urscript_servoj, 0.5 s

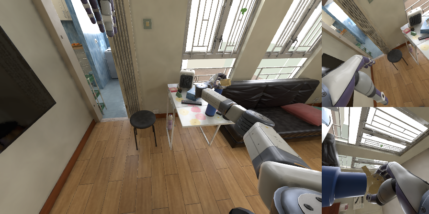R joints 67 46 -63 55 -26 -77 31, 676 -658 1031, -22 -96 -19, 84 -29 46, 50, tips 15 11 125, 21 77 126, 4 77 125, -13 71 121, -28 72 109. L joints 144 12 -92 72 106 -96 60, 485 -6 1349, 0 0 -100, -100 0 0, 96, tips 15 12 123, 21 -106 124, 4 -106 125, -13 -107 122, -28 -104 102. Torso joints 632. Camera 133 -26 1357, 76 -24 -61, -30 -95 0
servoj([1.1693, 0.7985, -1.0909, 0.9645, -0.4611, -1.3390, 0.5452]) # right
rq_move(121) # right
set_thumb([0.015, 0.011, 0.125]) # right
set_index([0.021, 0.077, 0.126]) # right
set_middle([0.004, 0.077, 0.125]) # right
set_ring([-0.013, 0.071, 0.121]) # right
set_little([-0.028, 0.072, 0.109]) # right
servoj([2.5210, 0.2063, -1.6135, 1.2487, 1.8481, -1.6832, 1.0518]) # left
rq_move(0) # left
set_thumb([0.015, 0.012, 0.123]) # left
set_index([0.021, -0.106, 0.124]) # left
set_middle([0.004, -0.106, 0.125]) # left
set_ring([-0.013, -0.107, 0.122]) # left
set_little([-0.028, -0.104, 0.102]) # left
set_torso([0.632])

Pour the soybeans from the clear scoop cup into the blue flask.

servoj([1.1671, 0.8486, -0.9180, 1.0451, -0.2559, -1.3375, 0.6099]) # right
rq_move(159) # right
set_thumb([0.015, 0.025, 0.124]) # right
set_index([0.021, 0.069, 0.125]) # right
set_middle([0.004, 0.072, 0.124]) # right
set_ring([-0.012, 0.071, 0.122]) # right
set_little([-0.027, 0.073, 0.109]) # right
